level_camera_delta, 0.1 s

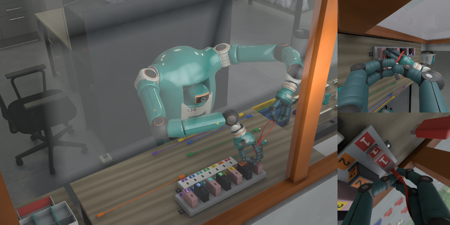R 337 1135 1297, 48 84 -24, 87 -49 2, 0, tips 0 -1 140, 12 13 146, -12 -9 140. L 415 974 1368, -44 71 -56, -66 -67 -34, 0, tips 0 4 128, 12 -4 130, -12 -5 131. Base. Camera 1233, -2 55 83, 100 4 0

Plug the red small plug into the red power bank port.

R500512499501500500500t500526481i500469483m500483488 L500500499t500491493i500509494m500510493 B500500500
